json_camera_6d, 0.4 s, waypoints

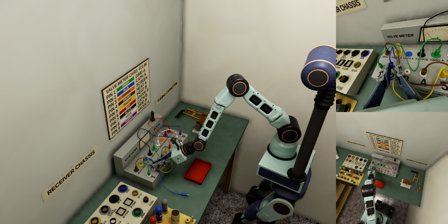R -64 285 1553, -81 44 38, 8 -56 83, 11. Base. Camera 1226, 0 -83 -56
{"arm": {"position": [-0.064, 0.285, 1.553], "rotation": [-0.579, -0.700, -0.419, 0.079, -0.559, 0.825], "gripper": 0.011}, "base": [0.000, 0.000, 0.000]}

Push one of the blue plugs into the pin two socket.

{"arm": {"position": [-0.064, 0.294, 1.559], "rotation": [-0.578, -0.700, -0.419, 0.079, -0.560, 0.825], "gripper": 0.000}, "base": [0.000, 0.000, 0.000]}
